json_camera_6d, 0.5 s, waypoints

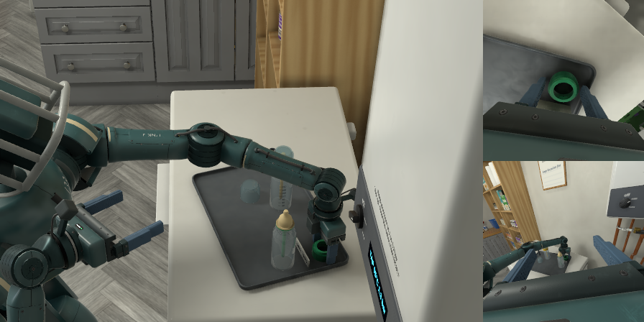R -180 88 1356, 76 -36 54, 65 40 -64, 110. L 199 211 1936, 0 75 66, 36 61 -70, 67. Base. Camera 1443, 1 -76 -65
{"right": {"position": [-0.180, 0.088, 1.356], "rotation": [-0.017, -0.842, -0.539, 0.654, 0.398, -0.643], "gripper": 0.110}, "left": {"position": [0.199, 0.211, 1.936], "rotation": [0.932, -0.240, 0.270, 0.361, 0.614, -0.702], "gripper": 0.067}, "base": [0.000, 0.000, 0.000]}

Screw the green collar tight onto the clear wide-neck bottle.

{"right": {"position": [-0.180, 0.087, 1.356], "rotation": [-0.017, -0.842, -0.539, 0.654, 0.398, -0.643], "gripper": 0.110}, "left": {"position": [0.199, 0.214, 1.938], "rotation": [0.932, -0.234, 0.276, 0.362, 0.610, -0.705], "gripper": 0.049}, "base": [0.000, 0.000, 0.000]}
